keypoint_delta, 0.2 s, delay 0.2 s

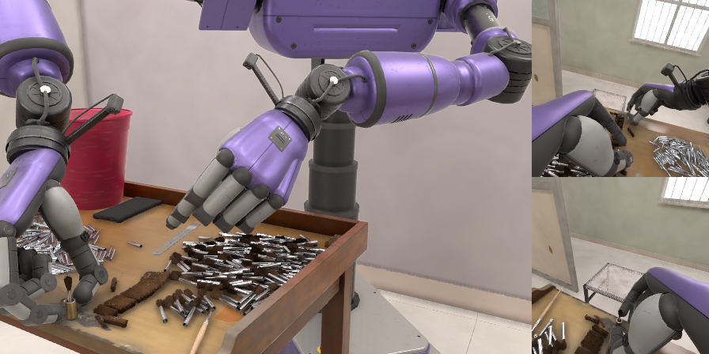R -265 357 649, 45 88 -19, -39 1 -92, 12, tips 29 55 196, 30 110 198, 11 76 130, -17 70 115, -37 69 104. L -140 278 837, -72 69 5, 7 0 100, 3, tips 26 -61 217, 28 -102 219, 11 -76 130, -17 -70 116, -37 -69 105. Camera 367, 0 25 97, 100 0 0

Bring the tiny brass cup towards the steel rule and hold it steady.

R501502501502499503499499494i500499500m500501500r500500500l500500500 L500500500500499505500499496t500500501i499500500m500500500r500500500l500500500
